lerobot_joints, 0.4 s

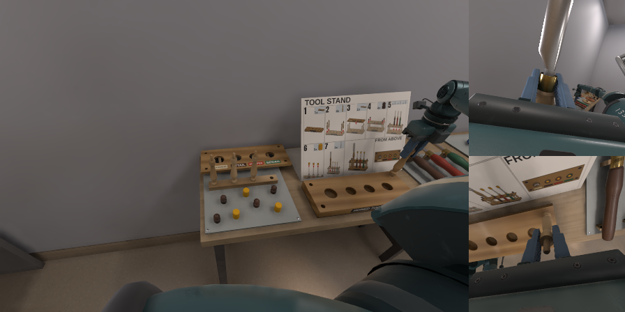R joints 65 83 -73 38 95 -82 -29, 301 -761 100, 2 0 -100, -29 -96 0, 20. L joints 25 39 46 118 125 -76 -18, 336 342 506, 46 -83 32, -87 -48 1, 26. Torso joints 389. Base. Head -25 42. Camera 105 -35 524, 67 -31 -67, -42 -91 0
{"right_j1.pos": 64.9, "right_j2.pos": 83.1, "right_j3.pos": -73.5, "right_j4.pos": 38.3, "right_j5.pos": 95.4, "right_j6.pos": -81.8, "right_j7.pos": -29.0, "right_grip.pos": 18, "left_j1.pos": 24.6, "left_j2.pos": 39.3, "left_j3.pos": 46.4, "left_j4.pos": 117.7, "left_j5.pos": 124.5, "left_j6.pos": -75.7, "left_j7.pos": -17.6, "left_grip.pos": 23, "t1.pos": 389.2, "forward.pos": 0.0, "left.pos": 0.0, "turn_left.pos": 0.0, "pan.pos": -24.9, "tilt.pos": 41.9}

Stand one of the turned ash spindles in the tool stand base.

{"right_j1.pos": 63.3, "right_j2.pos": 82.4, "right_j3.pos": -73.8, "right_j4.pos": 37.5, "right_j5.pos": 96.8, "right_j6.pos": -80.3, "right_j7.pos": -29.4, "right_grip.pos": 0, "left_j1.pos": 24.7, "left_j2.pos": 39.3, "left_j3.pos": 46.3, "left_j4.pos": 117.8, "left_j5.pos": 124.5, "left_j6.pos": -75.4, "left_j7.pos": -17.5, "left_grip.pos": 0, "t1.pos": 389.4, "forward.pos": -0.2, "left.pos": 0.0, "turn_left.pos": 0.0, "pan.pos": -24.9, "tilt.pos": 41.9}
